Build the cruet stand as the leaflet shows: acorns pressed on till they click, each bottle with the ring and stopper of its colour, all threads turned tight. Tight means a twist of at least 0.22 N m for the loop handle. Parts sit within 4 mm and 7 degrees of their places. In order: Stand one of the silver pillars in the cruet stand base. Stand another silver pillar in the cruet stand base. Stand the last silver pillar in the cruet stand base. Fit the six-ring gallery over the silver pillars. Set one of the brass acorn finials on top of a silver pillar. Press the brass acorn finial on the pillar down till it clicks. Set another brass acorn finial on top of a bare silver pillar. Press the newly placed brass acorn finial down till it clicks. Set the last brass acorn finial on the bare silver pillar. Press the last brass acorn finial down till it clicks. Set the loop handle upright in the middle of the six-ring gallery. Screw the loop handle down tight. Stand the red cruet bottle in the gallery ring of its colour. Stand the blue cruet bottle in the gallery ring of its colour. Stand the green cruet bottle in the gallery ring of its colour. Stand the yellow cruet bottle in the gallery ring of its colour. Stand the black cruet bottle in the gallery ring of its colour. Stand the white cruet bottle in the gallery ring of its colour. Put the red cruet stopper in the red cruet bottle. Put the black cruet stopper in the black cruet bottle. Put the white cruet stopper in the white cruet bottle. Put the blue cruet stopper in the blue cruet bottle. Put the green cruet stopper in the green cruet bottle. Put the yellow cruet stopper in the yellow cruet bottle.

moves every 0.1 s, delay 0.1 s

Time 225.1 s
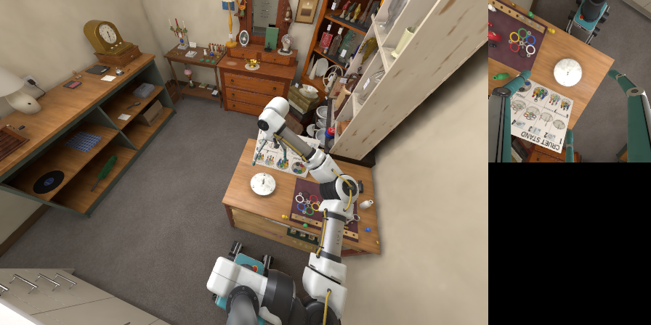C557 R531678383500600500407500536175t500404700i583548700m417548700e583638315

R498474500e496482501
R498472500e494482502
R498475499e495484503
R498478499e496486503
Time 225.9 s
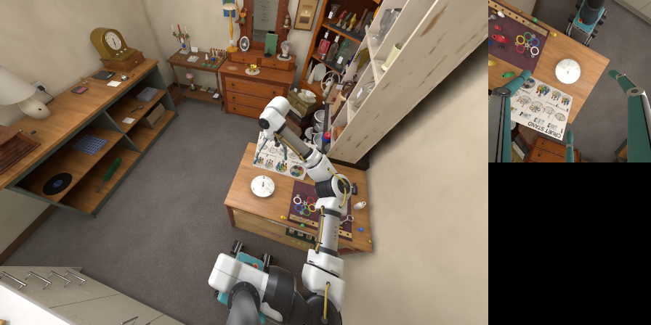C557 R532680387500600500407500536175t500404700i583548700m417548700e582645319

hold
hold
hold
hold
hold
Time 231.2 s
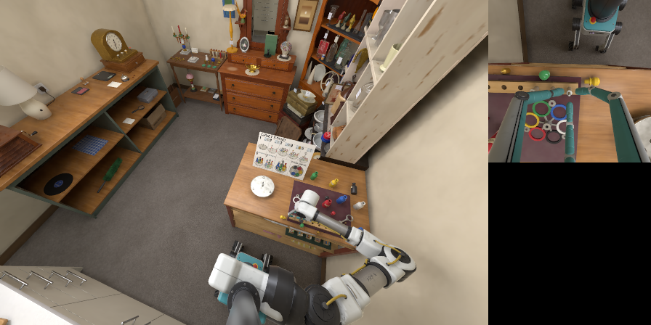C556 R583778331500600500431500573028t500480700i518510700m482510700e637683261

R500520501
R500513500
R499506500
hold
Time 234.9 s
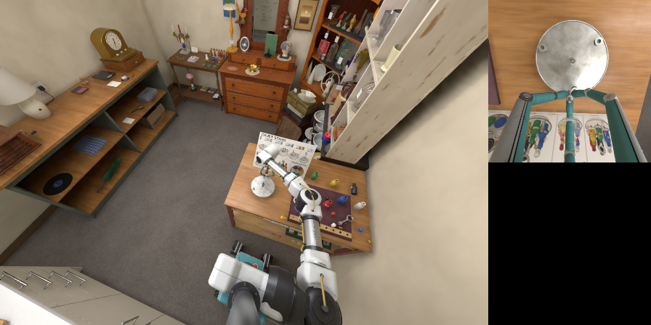C557 R541774404500600500432501573007t500490698i509505698m492505698e572683319

hold
hold
hold
hold
hold
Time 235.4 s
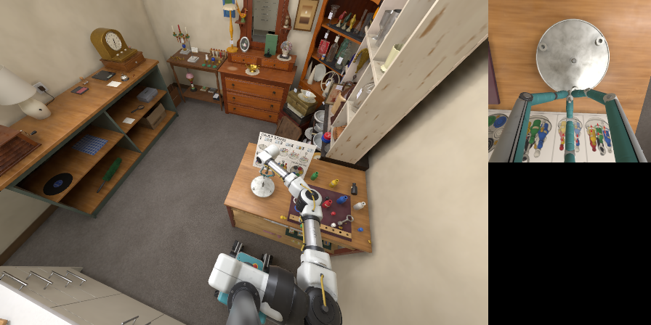C557 R541774404500600500431500573007t500490698i509505698m492505698e572683319

R500501499501500501500t500516495i477488490
R502504498
R503507498
R502508498501500501500
hold
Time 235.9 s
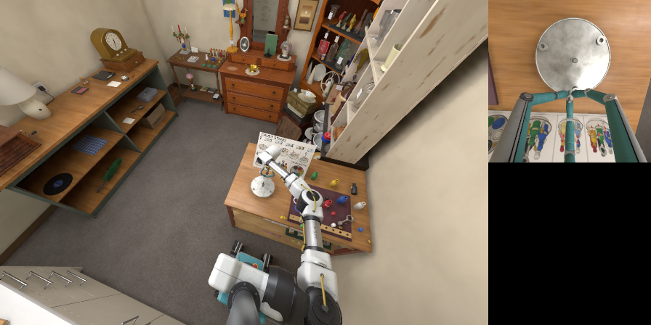C557 R542776404499600501431499573007t500490698i508505698m492505698e574685318

hold
hold
hold
R499503499
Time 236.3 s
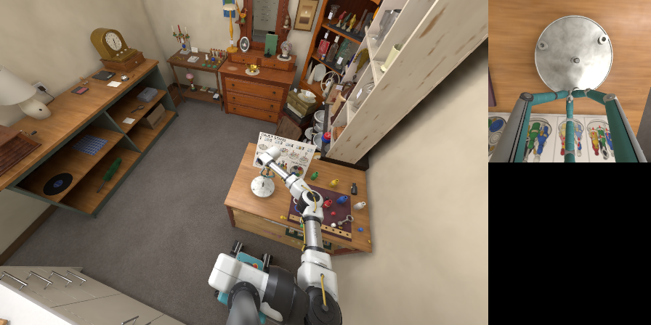C557 R542777404498600501431498573007t500490698i508505698m492505698e574685318

R499506499
hold
hold
hold
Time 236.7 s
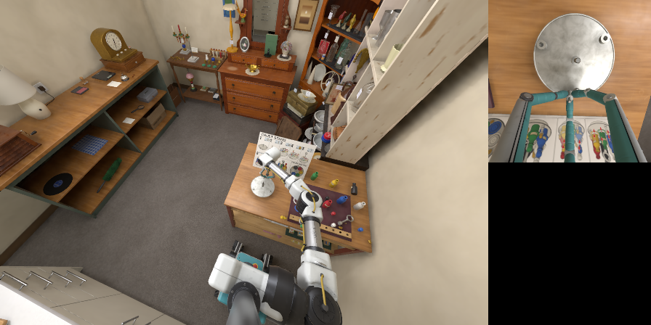C557 R542779404498600501431498573007t500490698i508506698m492505698e574686318

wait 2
R498496499
R499493499
R499489499
R499488499
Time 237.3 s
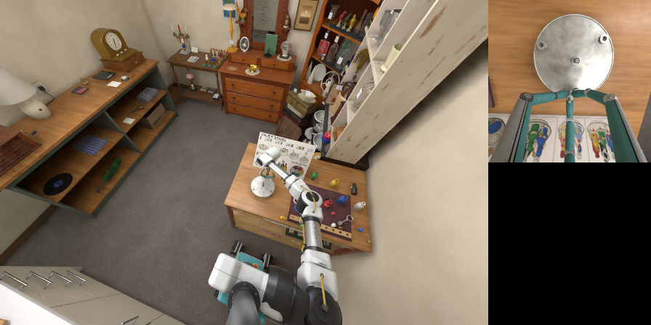C557 R542777404498600501431498573007t500490698i508506698m492505698e574685318

R496489500
R493492501
R489495502
R488497503
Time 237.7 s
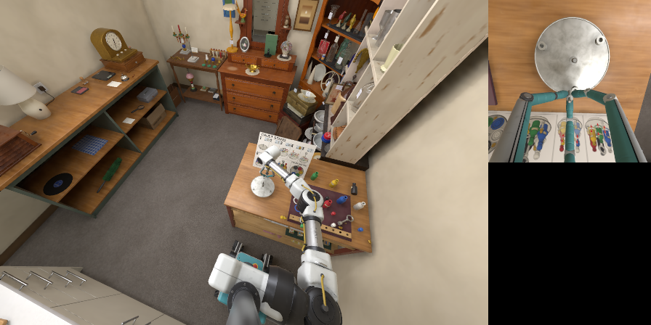C557 R540775405498600501431498573007t500490698i508506698m492505698e573684319

R489498502
R492498501
hold
hold
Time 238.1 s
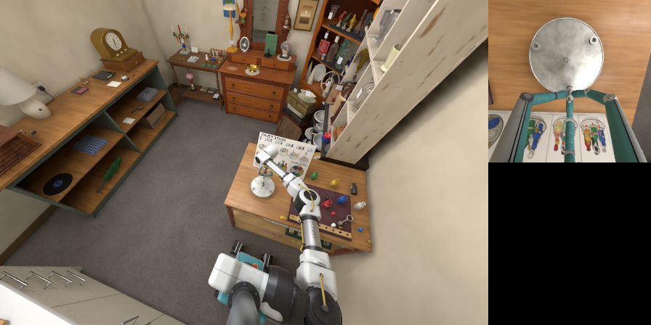C557 R538775406498600501431498573007t500490698i508506698m492505698e571684319

R498499499
hold
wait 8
R499500498500500498500
R500502498500500497500
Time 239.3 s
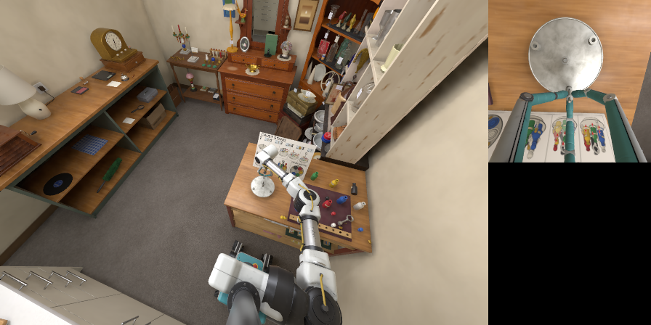C557 R538775406498600501431498573007t500490698i508506698m492505698e570684319

R499505498
R499507499
hold
hold
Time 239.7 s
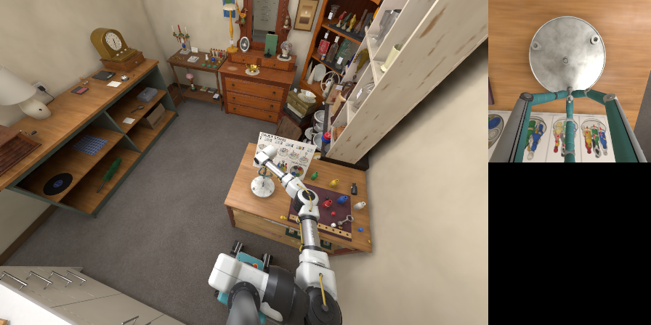C557 R538777406501600501431500573007t500490698i508506698m492505698e569685319

hold
hold
R499503499
R499506499i477487489m523488489
hold
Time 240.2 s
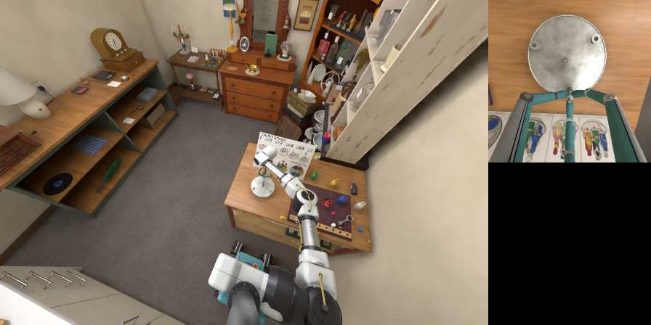C557 R538778406501600501431500573007t500490698i508506698m492505698e568686319

R499502499
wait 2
Rt500508497i488493495m512493495
Rt500499500i500500501m500500501
Ri501500500m499500500
Rt500499500i501501500m499501500
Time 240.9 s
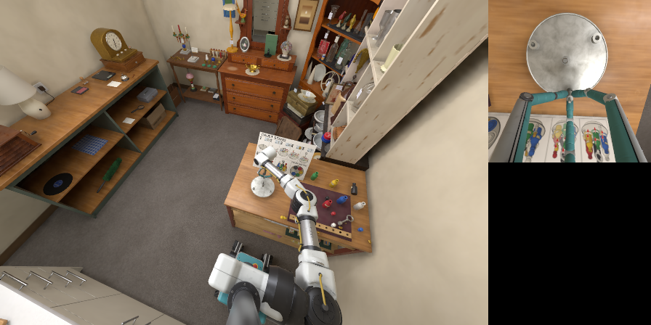C557 R538779406501600501431500573010t500489698i510506699m491506699e568686320

Rt500498500i501501499m499501499
Rt500497500i502501500m498501500
Rt500493500i506503500m494503500
Rt500494501i506503501m494503501
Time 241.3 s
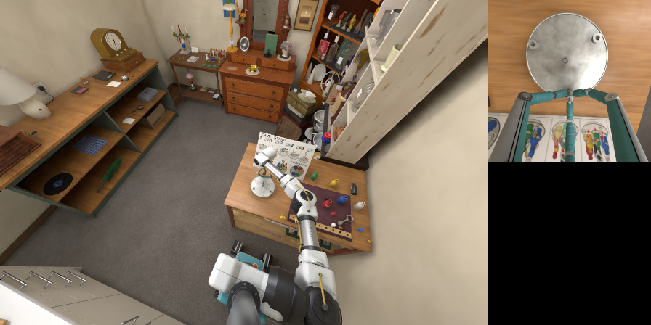C557 R538779406501600501431500573018t500485699i513508699m487508699e568686319

hold
Rt500498501
R499492499t500499500m499500500
R499480499m499500500
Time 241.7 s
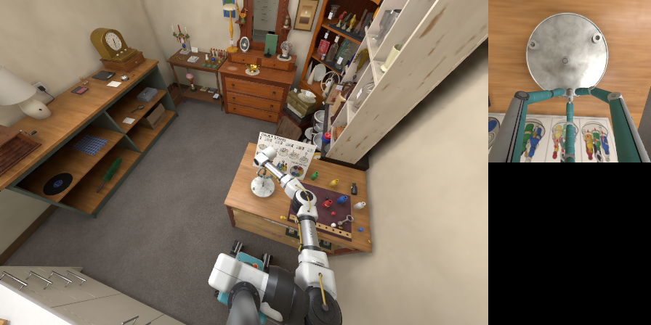C557 R538779406501600501431500573027t500480700i517510699m483510699e568686319

R503468494e519483502
R510461486
R521465472
R533475457
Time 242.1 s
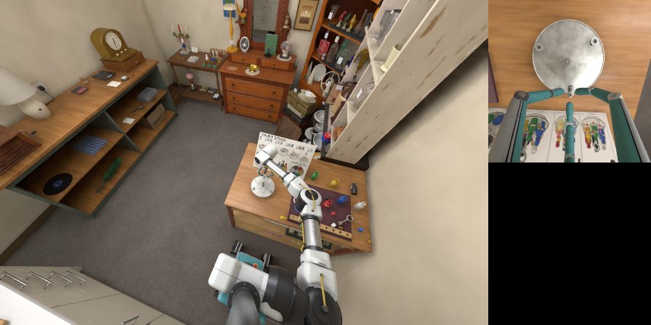C557 R540769403501600502431500573027t500480699i517510699m483510699e579681318

R543486444499501500500
R549494437e576499458
R550498434e572498453
R550499435e566497449
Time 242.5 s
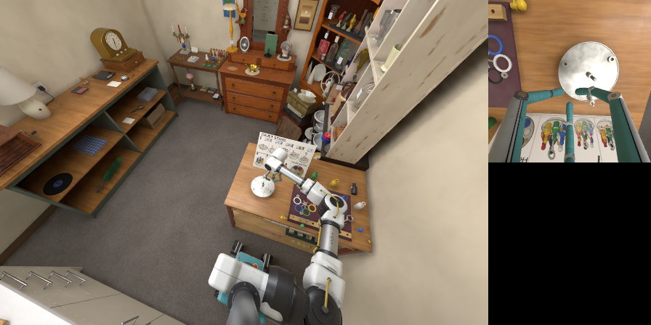C557 R556765383501600502432500573027t500480699i517510699m483510699e605680305

R549499435e561497445
R549499435498500501500e555497443
R550500435e551496439
R550500435e547495435
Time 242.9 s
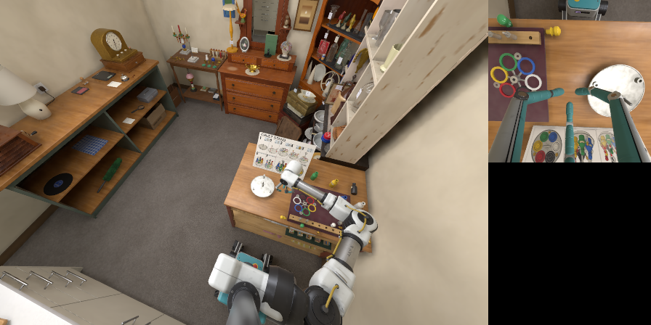C557 R573765362501600501432499573027t500480699i517510699m483510699e624679286

R550501435e542494433
R550503435e537493431
R549506436
R548508437
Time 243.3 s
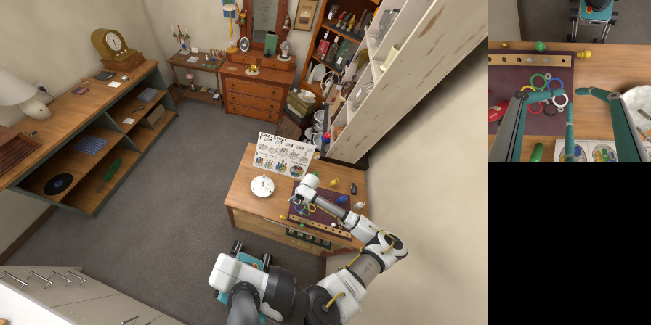C557 R590766341500600501432500573027t500480699i517510699m483510699e637676264

R543513444499500500500
R534518455
R522521470
R511520484
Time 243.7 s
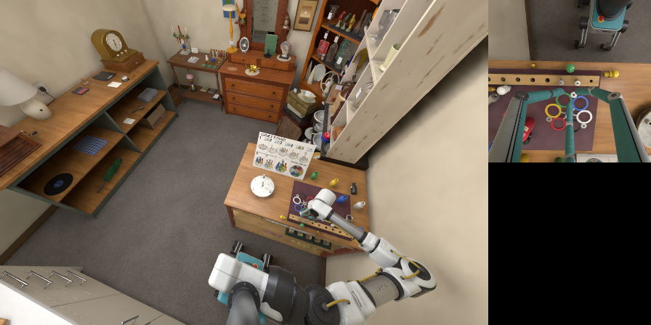C556 R602770327500600501432500573027t500480699i517510699m483510699e642676246

R504515494
hold
R498503500
hold
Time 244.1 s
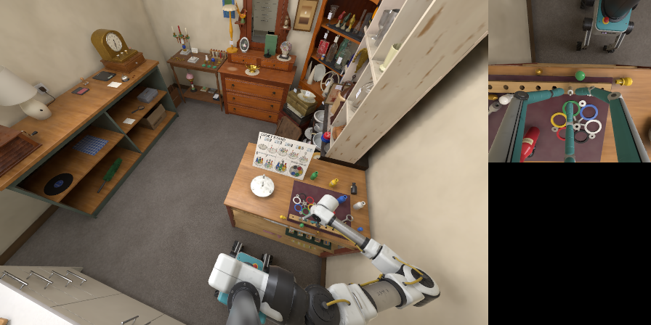C556 R604776324500600500432500573027t500480699i517510699m483510699e642677245

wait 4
R499498500
hold
hold
R499508500
